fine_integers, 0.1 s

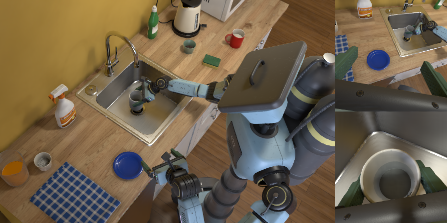R 389 -583 107, 72 -6 -69, -8 -100 0, 78. L 384 9 564, 25 -78 -57, -95 -30 -2, 110. Camera 562 558 1733, -17 -53 -83, -98 17 10
38912,-58323,10724,28584,-1152,12180,7846,38403,881,56373,19179,-14223,10201,11000

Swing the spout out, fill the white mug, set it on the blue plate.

39513,-55630,14669,28655,-907,12218,6848,38405,922,56365,19177,-14219,10207,11000
